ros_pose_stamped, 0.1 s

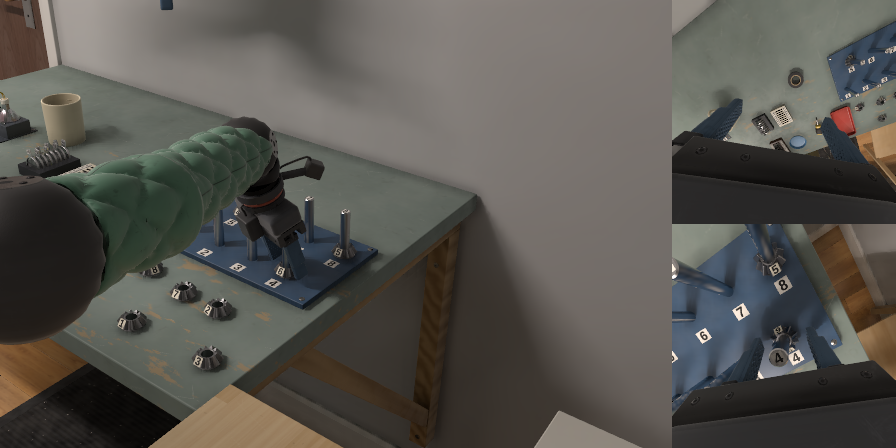R 846 26 36, 29 12 -95, 39 -92 0, 60. L 703 456 344, 0 0 -100, 0 -100 0, 110. Camera 688 -911 625, 21 85 -48, 97 -23 3
right_pose: {position: {x: 0.8462, y: 0.0265, z: 0.0357}, orientation: {x: -0.967, y: -0.197, z: -0.156, w: 0.030}}
right_gripper: {position: 0.0597}
left_pose: {position: {x: 0.7032, y: 0.4558, z: 0.3445}, orientation: {x: 1.000, y: 0.001, z: -0.001, w: 0.001}}
left_gripper: {position: 0.1100}

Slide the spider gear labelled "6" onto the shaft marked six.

right_pose: {position: {x: 0.8455, y: 0.0262, z: 0.0319}, orientation: {x: -0.967, y: -0.197, z: -0.156, w: 0.029}}
left_pose: {position: {x: 0.7034, y: 0.4556, z: 0.3445}, orientation: {x: 1.000, y: 0.001, z: 0.000, w: 0.000}}
